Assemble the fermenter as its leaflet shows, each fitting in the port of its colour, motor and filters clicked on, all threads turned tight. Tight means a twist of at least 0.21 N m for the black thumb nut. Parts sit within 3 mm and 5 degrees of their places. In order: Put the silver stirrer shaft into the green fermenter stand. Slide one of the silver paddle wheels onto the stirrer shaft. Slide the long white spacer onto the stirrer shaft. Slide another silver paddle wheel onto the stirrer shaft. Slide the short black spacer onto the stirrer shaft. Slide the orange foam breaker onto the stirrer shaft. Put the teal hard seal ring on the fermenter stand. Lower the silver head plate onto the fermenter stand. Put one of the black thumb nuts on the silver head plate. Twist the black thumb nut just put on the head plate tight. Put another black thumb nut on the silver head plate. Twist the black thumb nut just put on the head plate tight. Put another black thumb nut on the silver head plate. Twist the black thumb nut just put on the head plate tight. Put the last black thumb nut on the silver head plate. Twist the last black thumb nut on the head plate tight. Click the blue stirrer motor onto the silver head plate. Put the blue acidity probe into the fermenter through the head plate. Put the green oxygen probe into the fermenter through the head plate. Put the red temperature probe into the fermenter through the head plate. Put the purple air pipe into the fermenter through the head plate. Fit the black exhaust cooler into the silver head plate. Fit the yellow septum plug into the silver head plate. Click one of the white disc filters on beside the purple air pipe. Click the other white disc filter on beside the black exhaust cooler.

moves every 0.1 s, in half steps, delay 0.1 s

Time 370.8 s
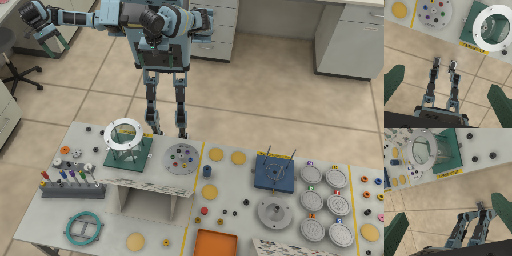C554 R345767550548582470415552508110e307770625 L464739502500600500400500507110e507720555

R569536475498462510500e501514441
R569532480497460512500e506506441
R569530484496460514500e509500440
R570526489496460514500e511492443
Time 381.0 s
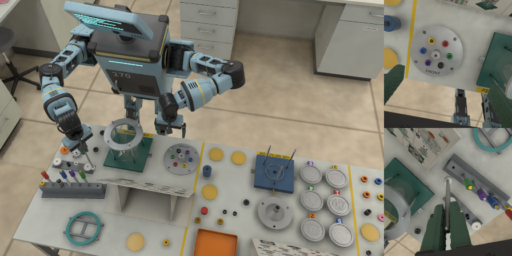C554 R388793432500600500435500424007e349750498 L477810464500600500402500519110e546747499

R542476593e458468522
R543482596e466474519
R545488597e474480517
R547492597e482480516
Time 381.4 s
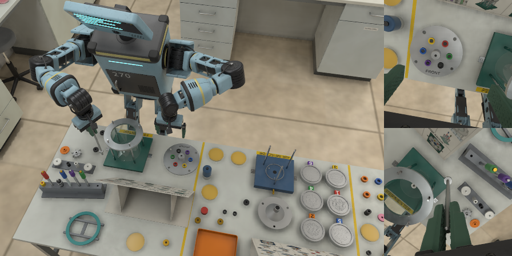C554 R396786452500600499435499424007e340743502 L477810464500600500402500519110e546747499

R547490597e494476513
R545496597503500499500e497478512 L500502500
R546498595
R542508589
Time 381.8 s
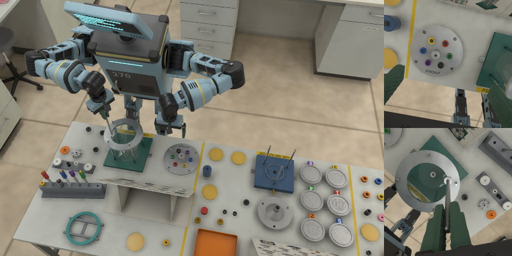C554 R406785473499600499435499424007e337738506 L477810464500600500402500519110e546747499

R529536560
R513564528
R506578507e498530486
R502578501e497530488
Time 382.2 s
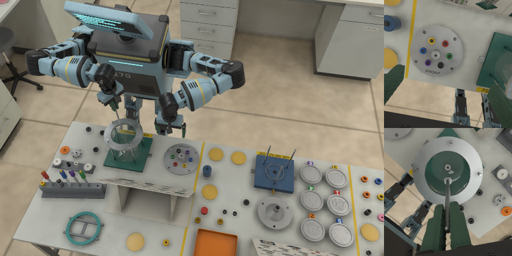C554 R412794486500600500435500424007e338740504 L477810464500600500402500519110e546747499

R500578500e498536486
R500576500e500536487
R499580502e500536487
R500574500
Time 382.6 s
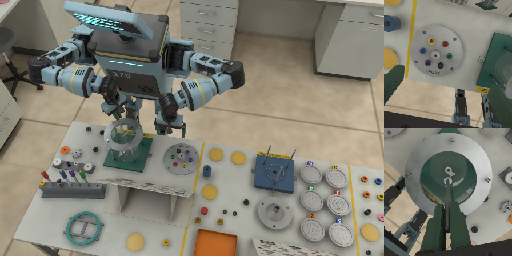C554 R413811486500600500435500424007e338748501 L477810464500600500402500519110e546747499

R499566502
R502548501
R502526501
hold
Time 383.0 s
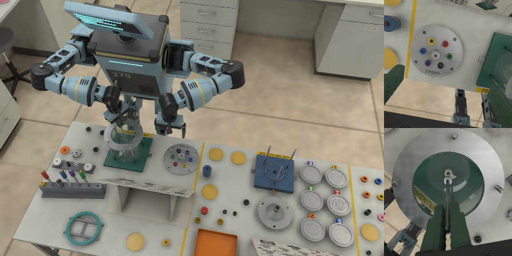C554 R413824486500600500435500424007e339754499 L477810464500600500402500519110e546747499

hold
R499510497
R500524496
R501526498499500502500
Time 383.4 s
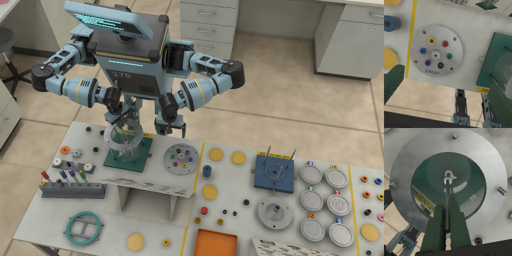C554 R413826486500600500435500424007e339756499 L477810464500600500402500519110e546747499

R501522498
R500518500
R500518500
R500520500
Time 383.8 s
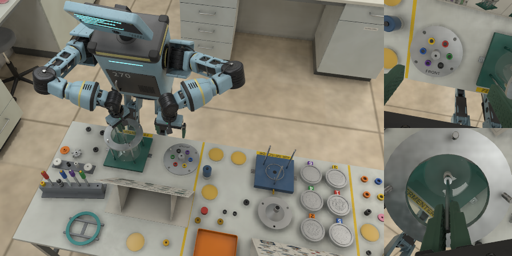C554 R413831486499600500435499424007e340758498 L477810464500600500402500519110e546747499

R500526500
R500524500e504508497
R499518502e504504497
R499510502e503502499
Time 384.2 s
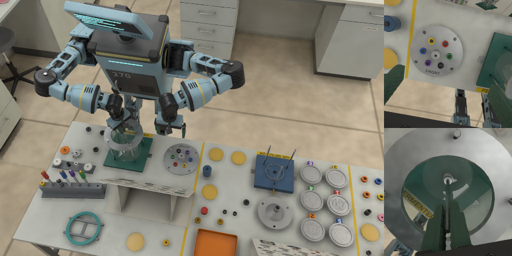C554 R413836485499600500435499424007e340760497 L477810464500600500402500519110e546747499

hold
hold
hold
R500502500500500500519
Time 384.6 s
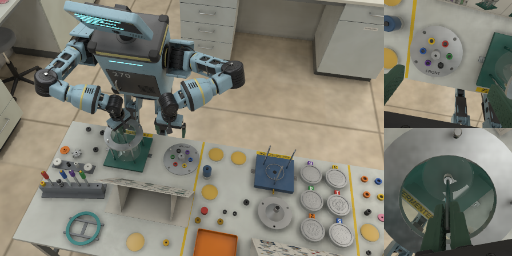C554 R413837486500600499435499424007e340760497 L477810464500600500402500519110e546747499

hold
hold
hold
R500500500
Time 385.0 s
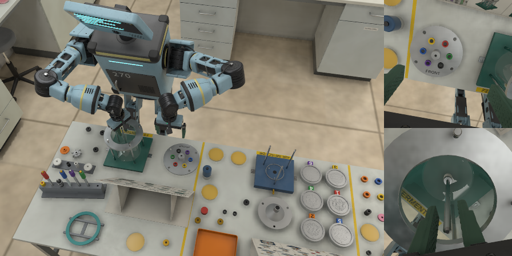C554 R413837486500600499435499424026e340760497 L477810464500600500402500519110e546747499

hold
hold
hold
hold
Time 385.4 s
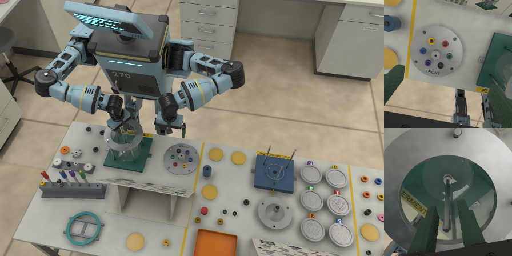C554 R413837486500600499435499424026e340760497 L477810464500600500402500519110e546747499

hold
R500472500
R496442500
R475432497502504501500
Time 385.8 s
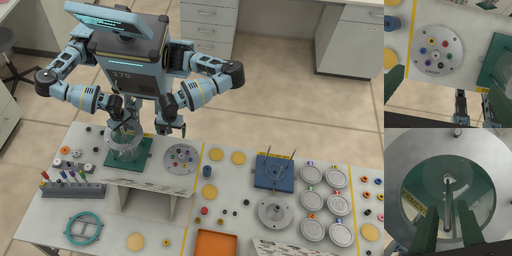C554 R413833486500600499435499424026e339757498 L477810464500600500402500519110e546747499

R449440496503508499538
R421468494501512498500e426480536
R401500495500516500500e416494542
R394518494500518500500e414508546
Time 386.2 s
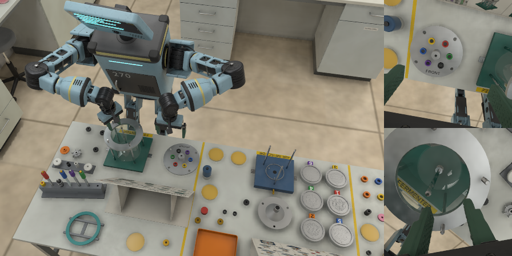C554 R400823485500600500430500429055e324753506 L477810464500600500402500519110e546747499

R397526493500516500500
R397536493502516501500
R403548494501514503500
R416564495499512502500
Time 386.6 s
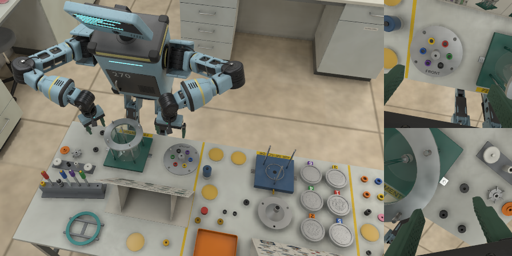C554 R380828484501600500422501437064e311757514 L477810464500600500402500519110e546747499

R429578495500512500500e461536530
R436586496500510500500
R437588497499510502500
R440588496499510502500
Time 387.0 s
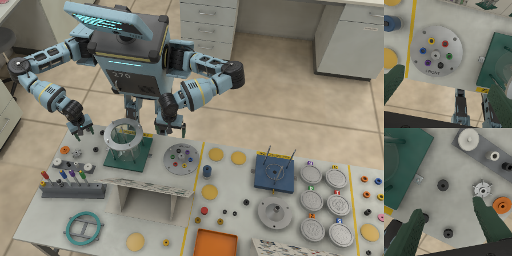C554 R362847483500600500417501445064e300768522 L477810464500600500402500519110e546747499

R440588496500510500500
R442584497500510500500e487536518
R444580498499508502500e490530515
R456564499497506501500e496526509
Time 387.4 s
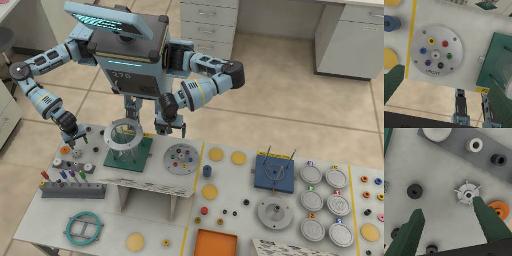C554 R349866482500600500413500451064e297777526 L477810464500600500402500519110e546747499

R469546501500504500500e494522508
R483522499
hold
R500500500
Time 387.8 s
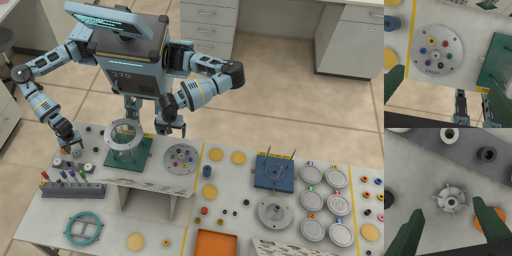C554 R343874481500600501411500454064e296780527 L477810464500600500402500519110e546747499

hold
hold
hold
R496514500500502500500
R493530501
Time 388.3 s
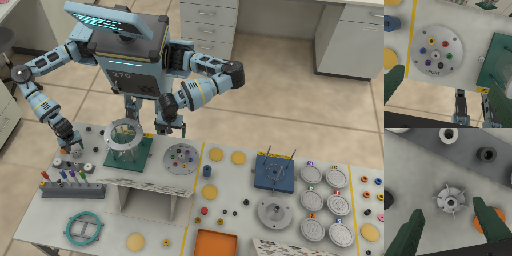C554 R343874481500600500411500453064e296780527 L477810464500600500402500519110e546747499

R493536501
R496530498
R500526500
R500522500
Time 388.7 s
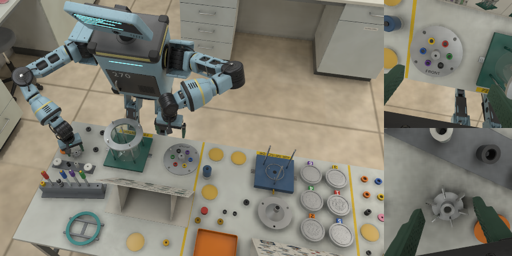C554 R342882481500600500411500454064e297784527 L477810464500600500402500519110e546747499

R500514500
R500504500
hold
R500500500500500500460
R500500500500500500460
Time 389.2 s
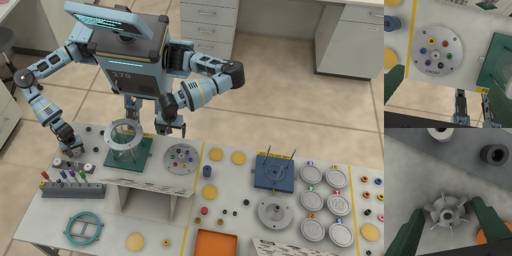C554 R342884482500600500411500454064e297785526 L477810464500600500402500519110e546747499

R500500500500500500460
R500500500500500500460
R500500500500500500490
R500500500500500500490
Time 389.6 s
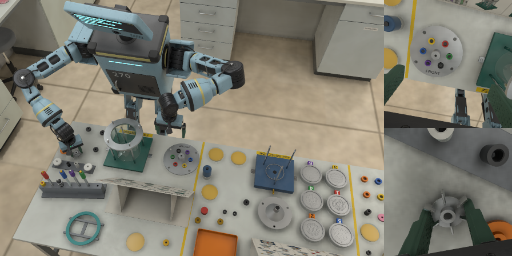C554 R342884481500600500411500454040e297785526 L477810464500600500402500519110e546747499

R500500500500500500490
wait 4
R504472500
R512442499e494466504
R529422498e497456496
R548416501e505458489
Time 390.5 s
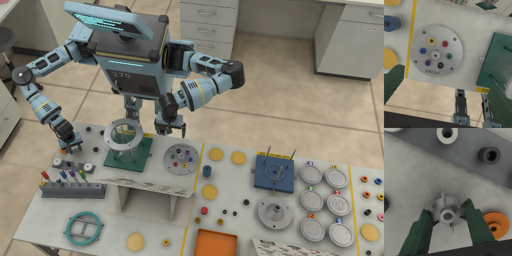C554 R343876481500600500411500454040e297782527 L477810464500600500402500519110e546747499

R560414500e510462483
R563410497e517458479
R564414501e520460476
R563412499e523458475
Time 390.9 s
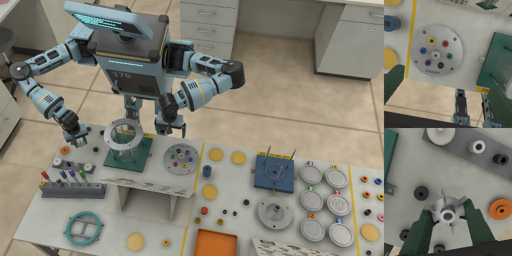C554 R358854481500600500411500454040e300770522 L477810464500600500402500519110e546747499

R562414501e525458474
R563414499e530456474
R567414499e538456471
R571422500e543458470
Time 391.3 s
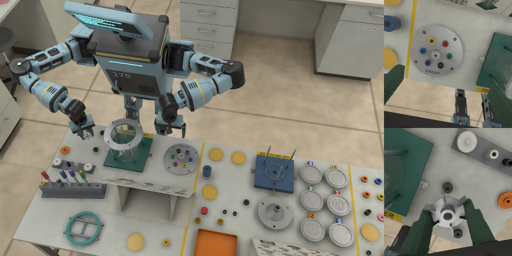C554 R370838481500600500411500454040e304763518 L477810464500600500402500519110e546747499

R582438499e554464461
R594452498e568472455
R602466500e578478453
R604472501e581482456
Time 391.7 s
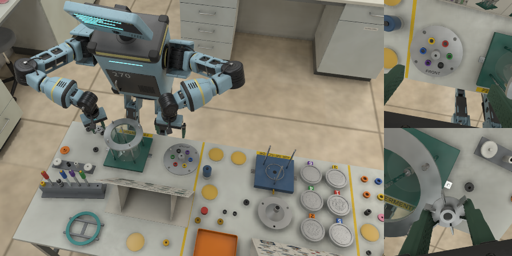C554 R389825481499600500411499454040e316756510 L477810464500600500402500519110e546747499

R601482501e583488460
R595484501e580490467
R578490499e567494476
R555496500e547500485
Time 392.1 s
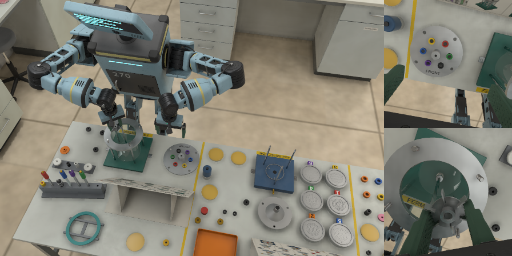C554 R410821481499600500411499454040e335752501 L477810464500600500402500519110e546747499

R527498499e523500493
R506500501
hold
hold
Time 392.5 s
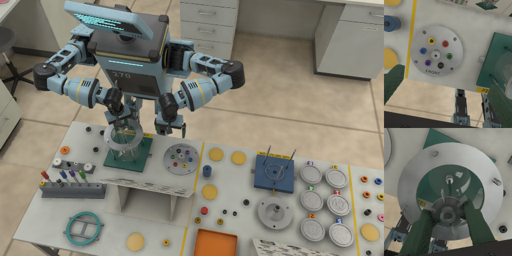C554 R415821481500600500411500454040e342752499 L477810464500600500402500519110e546747499

R495508511
R489516523501500498500
R490520522
R493520514
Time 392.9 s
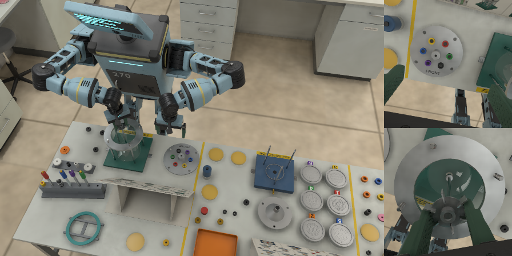C554 R414823484500600500411500454040e340753499 L477810464500600500402500519110e546747499

R497520505
R499520502
R500528500
R500538500
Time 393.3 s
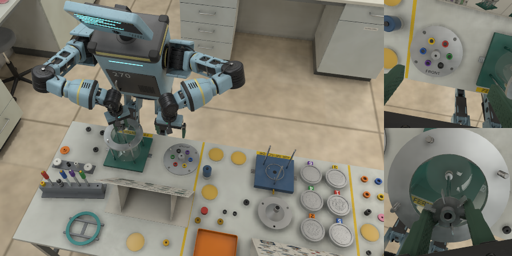C554 R413829486500600500411500454040e339756498 L477810464500600500402500519110e546747499

R498544499
R500550500e507520494
R500552500
R500550500
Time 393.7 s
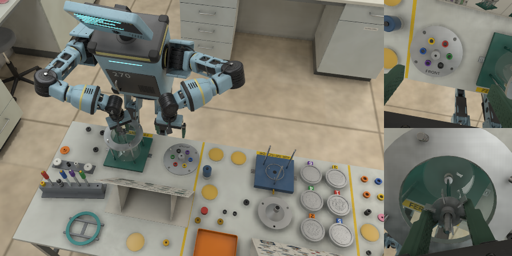C554 R413838485500600500411500454040e340760497 L477810464500600500402500519110e546747499

R499542502
R500530500
R500516500
hold
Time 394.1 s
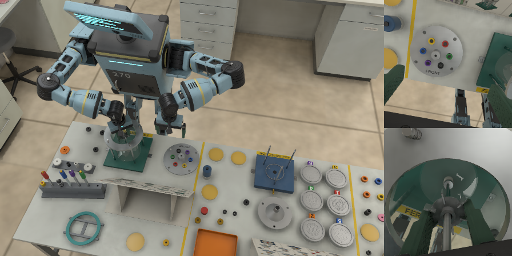C554 R413846485500600500411501454040e341766496 L477810464500600500402500519110e546747499

hold
hold
R498500499500500500516
hold
hold
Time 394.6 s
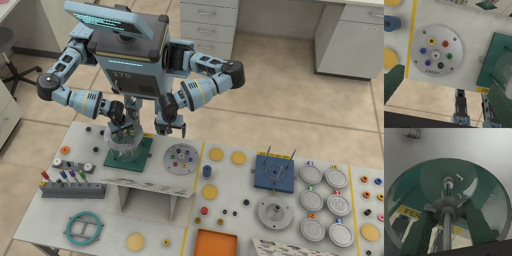C554 R413847486500600500411501454048e341766496 L477810464500600500402500519110e546747499

hold
hold
hold
hold
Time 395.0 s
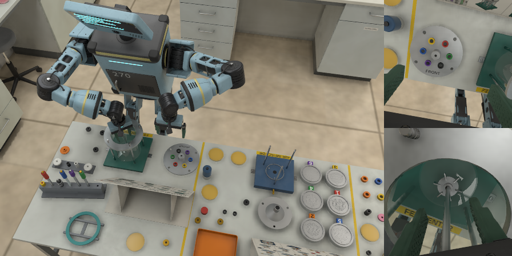C554 R413847486500600500411501454056e341766496 L477810464500600500402500519110e546747499

hold
R501470498
R501436498
R500410500e493444510
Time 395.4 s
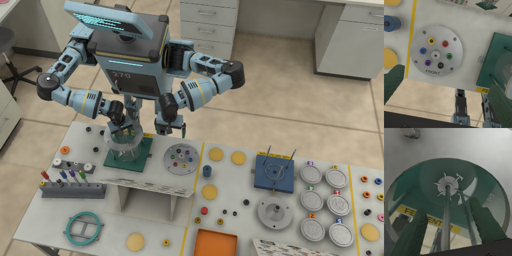C554 R413844485501600500411501454056e341765496 L477810464500600500402500519110e546747499

R494404499500500500480
R465420486
R430452471
R407488463
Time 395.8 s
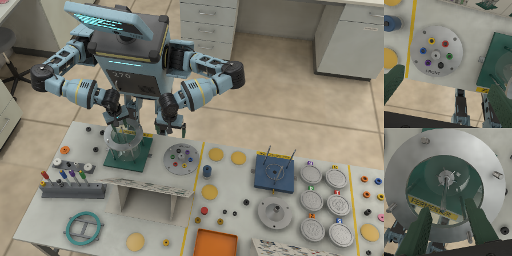C554 R408824483501600500411500454036e332753502 L478810464500600500402500519110e546747499

R400512459e429510533
R398526458501500503500
R402530460499500502500
R406548464
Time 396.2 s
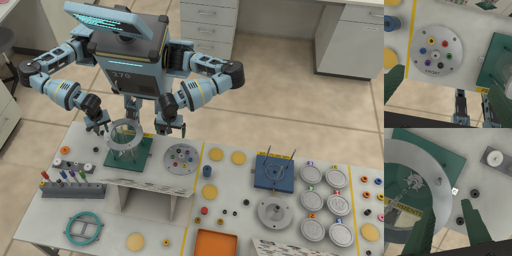C554 R386827475500600501411501454036e317757509 L477810464500600500402500519110e546747499

R414562466
R425576471e473538516
R435584474e479538512
R439590475e485544508
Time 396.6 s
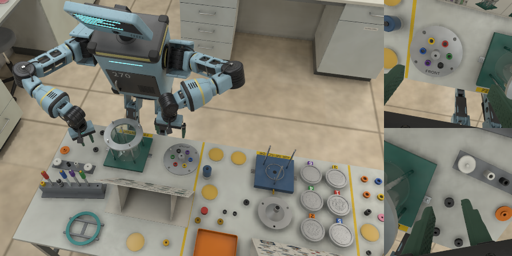C554 R370839469500600501411501454036e310764513 L477810464500600500402500519110e546747499

R440592476
R440586476
R443584480499500502500
R455568483
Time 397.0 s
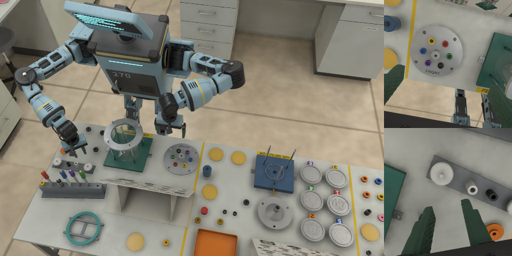C554 R355860463500600501411501454036e307777515 L477810464500600500402500519110e546747499

R468546487
R484522492
hold
R500500500
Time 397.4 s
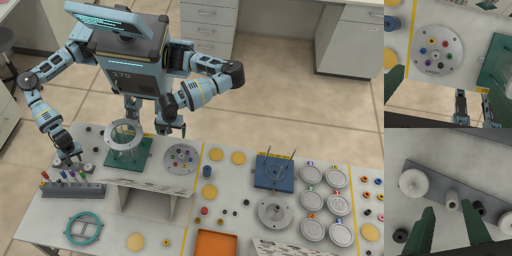C554 R349869460500600501411500454036e307780515 L477810464500600500402500519110e546747499

hold
R500502500
R496516500e504502497
R491532500
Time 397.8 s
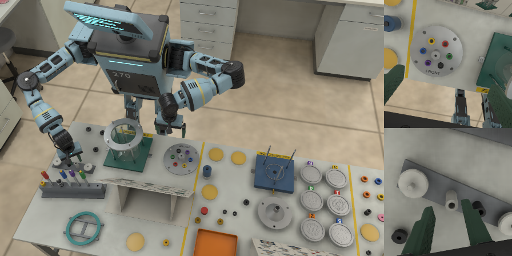C554 R349869460500600500411500454036e308781515 L477810464500600500402500519110e546747499

R492538498
R497534501
R500518500
hold
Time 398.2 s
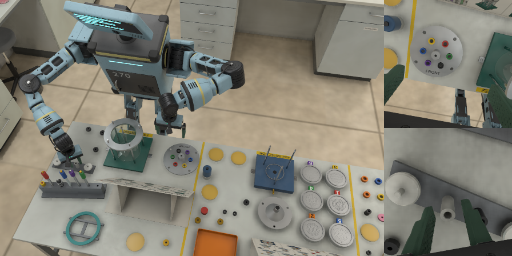C554 R348876460500600500411500454036e309784514 L477810464500600500402500519110e546747499

R500500500
R500500500500500500464
hold
hold
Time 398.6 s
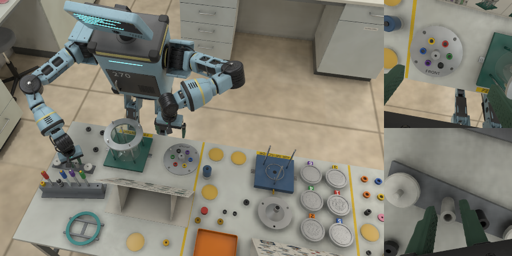C554 R348877460500600500411500454017e309784514 L477810464500600500402500519110e546747499

hold
hold
hold
R500474500
R502446501
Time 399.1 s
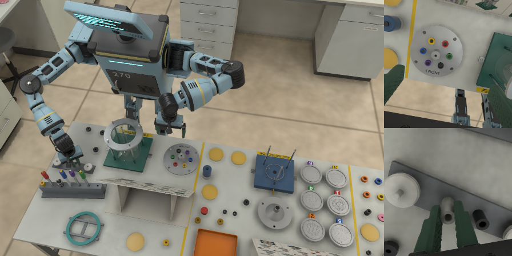C554 R348875460500600500411500454017e308783515 L477810464500600500402500519110e546747499

R512422503e486454507
R524414509e492450503
R544416514e500454500
R561422520e508458493
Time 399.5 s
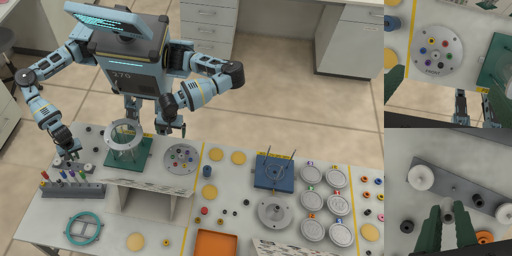C554 R353857462500600500411500454017e306773516 L477810464500600500402500519110e546747499

R568428524e515462487
R566430525e517464488
R568424521e522460486
R568428525e525460485
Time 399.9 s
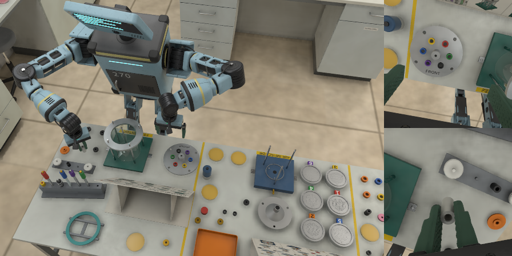C554 R366843467500600500411499454017e309767514 L477810464500600500402500519110e546747499

R568430524501500498500e527462484
R569428522e532460484
R574436526e541464479
R579444529e546466478
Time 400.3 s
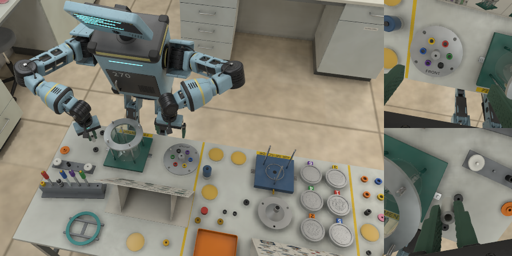C554 R381828472500600500411500454017e315758510 L477810464500600500402500519110e546747499

R585458531e555472473
R591466532e562476472
R589474531e566480474
R586476530e566480478
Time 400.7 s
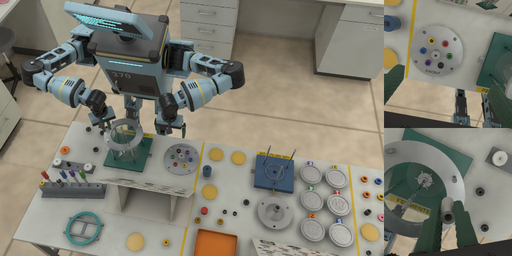C554 R402818480500600500411499454017e330750503 L477810464500600500402500519110e546747499

R570484524
R550490517
R524496509
hold
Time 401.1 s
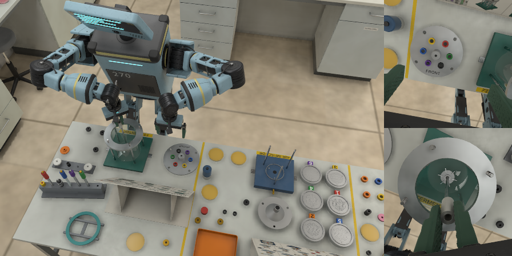C554 R414816484500600500411500454017e339749500 L477810464500600500402500519110e546747499

hold
hold
R497514505
R497526512499500502500
